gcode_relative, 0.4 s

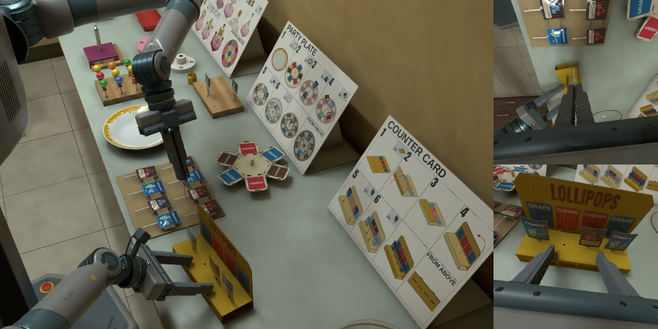R 559 -97 50, 60 54 -59, 67 -74 0, 86. L 493 79 195, 29 -34 -90, 77 64 0, 5. Base. Camera 814 -899 1091, -13 75 -65, 99 16 -1

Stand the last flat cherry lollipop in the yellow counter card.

T1 G91 G1 X0.1 Y-0.4 Z-0.1
T2 G91 G1 X46.1 Y-79.2 Z-5.5 A-0.1 B-0.3 C1.1 S0.0
